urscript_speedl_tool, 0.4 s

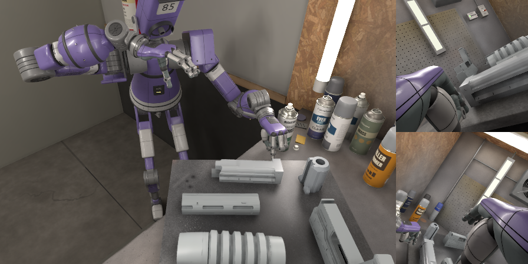R -50 355 716, 52 82 -26, 71 -58 -41, 96, tips 15 -12 123, 21 104 125, 4 106 125, -13 107 121. L 249 613 654, 8 82 -56, -27 56 78, 0, tips 21 -44 80, 17 -46 124, 6 -44 75, -10 -40 66. Camera 689, 0 61 79, 100 1 0

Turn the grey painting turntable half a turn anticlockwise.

speedl(in_tool([0.000, 0.000, 0.000, 0.00, 0.00, 0.00]), a=5) # right
rq_move(0) # right
set_thumb([0.000, 0.000, 0.000]) # right
set_index([0.000, 0.000, 0.000]) # right
set_middle([0.000, 0.000, 0.000]) # right
set_ring([0.000, 0.000, 0.000]) # right
speedl(in_tool([-0.005, 0.025, 0.045, 0.00, -0.01, 0.01]), a=5) # left
rq_move(255) # left
set_thumb([0.000, 0.000, 0.000]) # left
set_index([0.000, 0.000, 0.000]) # left
set_middle([0.000, 0.000, 0.000]) # left
set_ring([0.000, 0.000, 0.000]) # left
